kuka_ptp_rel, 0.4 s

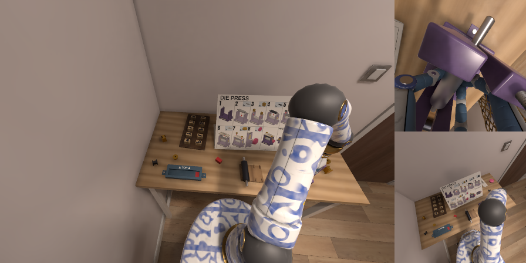R joints 12 39 -40 108 35 47 109, 388 -299 70, 0 2 -100, -100 1 0, 22, tips 0 -37 146, 8 6 143, -7 6 143. Torso joints 583. Base. Camera 18 156 744, 65 4 -76, 7 -100 0

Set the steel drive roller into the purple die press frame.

PTP_REL {A1 0.01, A2 0.06, A3 0.00, A4 -0.10, A5 0.00, A6 0.06, A7 0.04}
GRIP(69.1)
SET_thumb({thumb_x 0.0, thumb_y -7.4, thumb_z 1.9})
SET_index({index_x 13.2, index_y 7.8, index_z 2.3})
SET_middle({middle_x -14.6, middle_y 8.4, middle_z 1.7})
